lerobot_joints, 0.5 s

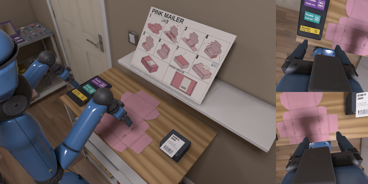R joints -3 -9 130 -1 -99 3, 436 -203 1068, 37 0 -93, 0 -100 0, 94. L joints -3 -9 130 -1 -99 3, 436 196 1069, 37 0 -93, 0 -100 0, 94. Torso joints 845. Base. Camera 43 -646 1808, 55 47 -70, 65 -76 0
{"right_j1.pos": -3.4, "right_j2.pos": -8.7, "right_j3.pos": 129.6, "right_j4.pos": -1.3, "right_j5.pos": -99.2, "right_j6.pos": 3.0, "right_grip.pos": 100, "left_j1.pos": -3.3, "left_j2.pos": -8.7, "left_j3.pos": 129.6, "left_j4.pos": -1.1, "left_j5.pos": -99.1, "left_j6.pos": 2.8, "left_grip.pos": 100, "t1.pos": 845.0, "forward.pos": 0.0, "left.pos": 0.0, "turn_left.pos": 0.0}

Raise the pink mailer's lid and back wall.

{"right_j1.pos": -4.2, "right_j2.pos": -8.4, "right_j3.pos": 129.5, "right_j4.pos": -1.7, "right_j5.pos": -99.4, "right_j6.pos": 3.6, "right_grip.pos": 100, "left_j1.pos": -2.4, "left_j2.pos": -8.7, "left_j3.pos": 129.3, "left_j4.pos": -0.7, "left_j5.pos": -98.9, "left_j6.pos": 2.2, "left_grip.pos": 100, "t1.pos": 845.0, "forward.pos": -7.1, "left.pos": -51.0, "turn_left.pos": -3.5}
